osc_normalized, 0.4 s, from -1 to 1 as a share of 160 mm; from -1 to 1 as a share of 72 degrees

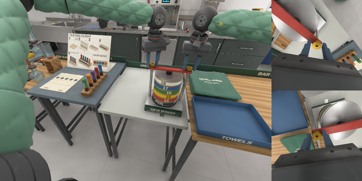R 747 9 278, 0 0 -100, -17 99 0, 38. L 716 195 278, 0 0 -100, -63 78 0, 38. Camera 142 37 554, 72 32 -61, 41 -91 0

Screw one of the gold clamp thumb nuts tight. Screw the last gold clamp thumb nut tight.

[0.002, -0.004, -0.003, -0.004, -0.007, 0.584, 0.64, 0.002, -0.001, 0.003, -0.001, 0.004, 0.618, 0.31]
